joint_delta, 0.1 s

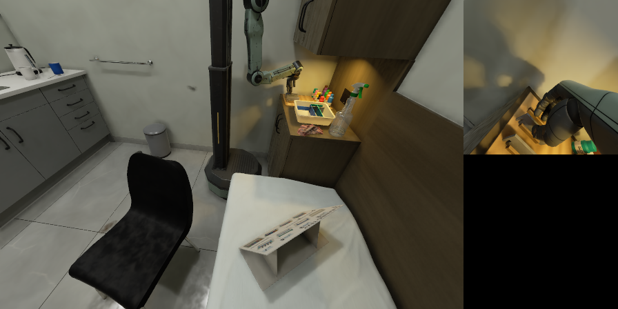R joints -29 1 104 33 -78 -69, 431 327 892, 20 8 -98, -10 99 6, 17, tips 19 38 148, 31 74 150, 8 75 150, -14 49 80. Torso joints 752. Base. Camera 164 -1278 1375, -11 78 -62, 99 17 3

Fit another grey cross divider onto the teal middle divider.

R499498483502517490494t500502500i500495500m500496500r500500499 B500500500
